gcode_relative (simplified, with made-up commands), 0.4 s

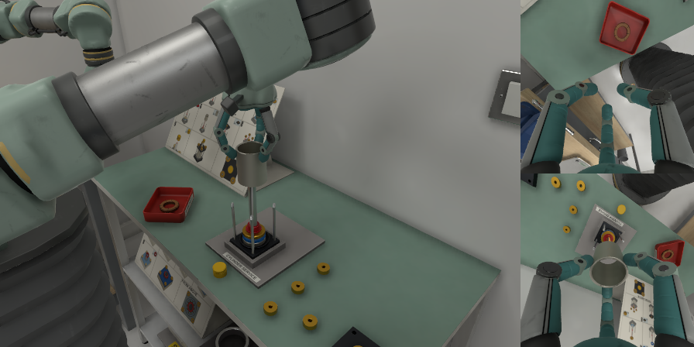R 509 -102 249, 0 0 -100, 5 100 0, 52, tips 0 -31 146, 30 17 146, -31 18 146. L 411 259 219, -1 0 -100, 0 -100 0, 34, tips 0 25 146, 21 -13 147, -22 -13 147. Base. Camera 81 -571 566, 60 63 -50, 71 -70 -3

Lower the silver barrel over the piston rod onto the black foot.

T1 G91 G1 X-0.2 Y-0.5 Z-53.5 A0.0 B0.0 C0.0 S37.6
T1 M100 (index) -1.0 1.1 -0.3
